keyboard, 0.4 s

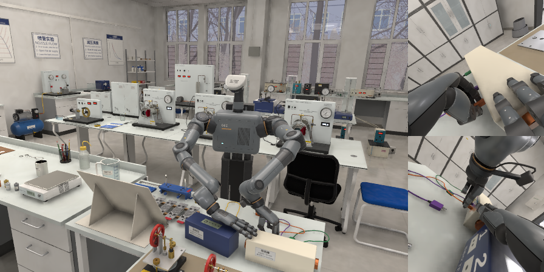R 141 736 1063, 23 96 -16, 81 -28 -51, 35, tips 58 103 74, 34 149 88, 6 160 91, -23 151 89. L 286 730 1055, -5 99 -13, -90 2 44, 5, tips 15 -35 123, 24 -58 125, 6 -55 124, -13 -40 62. Base. Camera 780, 0 26 97, 100 -2 0

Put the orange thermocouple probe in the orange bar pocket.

R> d1 r23 s7 x19 index 0 -2 1 middle 0 -5 4 ring 0 -4 3 L> d1 r1 w4 x5 index 0 1 0 ring 0 0 -2
